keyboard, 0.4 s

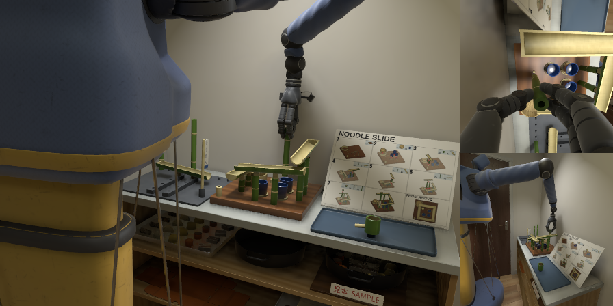R 239 298 1535, -3 100 -7, -48 -7 -87, 10, tips 0 -15 175, 15 15 177, -15 19 178. Base. Camera 1341, 1 24 97, 100 -3 0

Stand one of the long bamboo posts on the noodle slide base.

> f7 s1 x10 thumb 0 2 -1 middle 0 -1 -1
